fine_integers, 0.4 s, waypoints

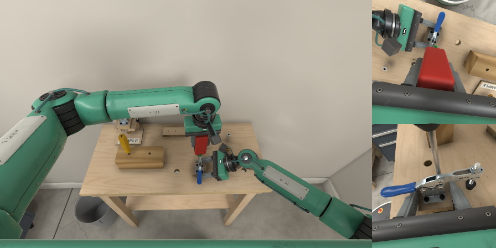R 479 -55 17, 7 86 -50, 100 -8 0, 56. L 495 -51 192, 0 1 -100, -11 99 1, 42. Base. Head 0 50. Camera 133 -1 730, 64 0 -77, 0 -100 0
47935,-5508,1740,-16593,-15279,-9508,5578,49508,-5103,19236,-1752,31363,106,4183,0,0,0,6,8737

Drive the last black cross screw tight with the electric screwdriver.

47927,-5501,1740,-16586,-15292,-9520,4561,49505,-5118,18729,-1753,31366,33,3184,3,9,1,10,8733
